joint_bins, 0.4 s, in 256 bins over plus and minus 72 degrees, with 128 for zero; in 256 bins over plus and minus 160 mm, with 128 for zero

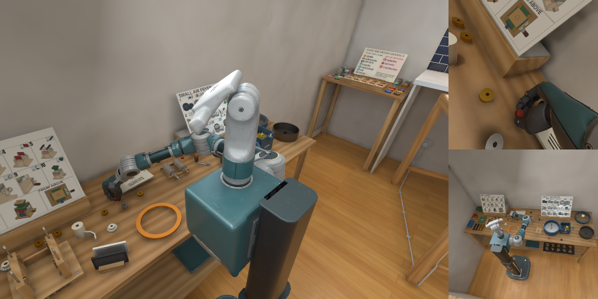R joints 80 9 -102 69 58 -44 47, 642 125 15, 1 1 -100, 87 50 1, 11, tips 15 29 125, 24 56 126, 6 55 126, -10 40 66, -21 39 59. Torso joints 683. Base. Camera -228 352 815, 57 -61 -55, -71 -70 5

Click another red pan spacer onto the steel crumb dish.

135 130 129 135 133 123 128 0 128 130 127 128 127 127 128 127 127 128 128 126 129 128 126 128 128 128 128
